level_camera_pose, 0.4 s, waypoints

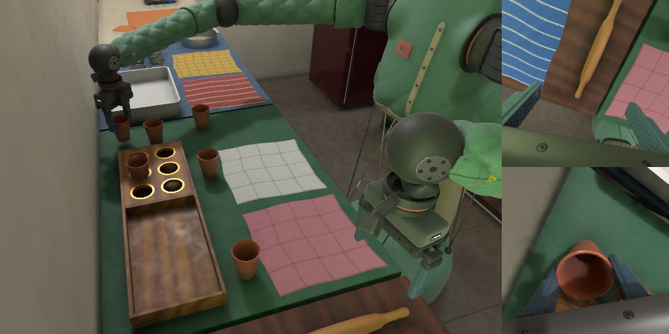R -412 629 1048, 0 100 0, 47 0 88, 60. L 210 474 385, 0 100 0, -45 0 90, 110. Base. Camera 709, 0 61 79, 100 0 0
R397657512500600500547500588060 L552619346500600500455500590110 B500500500

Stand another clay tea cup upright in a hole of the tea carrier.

R406645497500600500547500588052 L553618346
